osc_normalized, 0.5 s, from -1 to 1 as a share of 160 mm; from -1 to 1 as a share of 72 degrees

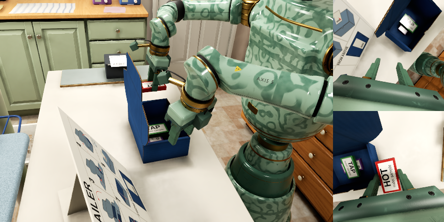R 492 -158 119, 14 -1 -99, 0 -100 1, 49. L 523 204 179, 6 -27 -96, -91 -41 6, 46. Base. Camera 744 679 606, -29 -77 -57, -95 31 6

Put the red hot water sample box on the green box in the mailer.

[0.167, 0.653, -0.018, 0.003, -0.001, -0.009, 0.15, 0.000, 0.000, 0.000, 0.000, 0.000, 0.000, 0.17, 0.000, 0.000, 0.000]
